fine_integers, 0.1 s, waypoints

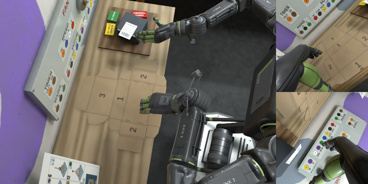R 563 -224 979, 89 -37 -25, 36 93 -11, 96, tips 15 -12 123, 21 106 124, 4 106 125, -13 107 122, -28 104 102. L 404 129 1019, -1 -1 -100, -100 0 1, 96, tips 15 12 123, 21 -106 124, 4 -106 125, -13 -107 122, -28 -104 102. Base. Camera 378 484 1973, 12 -38 -92, -95 -31 1
56256,-22420,97920,2549,18173,-3608,9600,1506,-1206,12306,2111,10564,12424,397,10632,12532,-1253,10669,12162,-2814,10437,10222,40380,12900,101930,22148,-22149,26,9600,1505,1198,12309,2109,-10565,12424,399,-10618,12530,-1253,-10690,12154,-2813,-10438,10222,0,0,0

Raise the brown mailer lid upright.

55512,-20376,92764,6812,22849,-2410,9600,1492,-1200,12307,2112,10562,12425,393,10631,12533,-1256,10666,12164,-2816,10434,10224,40412,12866,101925,22217,-22194,-9,9600,1505,1198,12309,2109,-10564,12424,399,-10618,12530,-1253,-10690,12154,-2813,-10438,10222,-26,-34,2
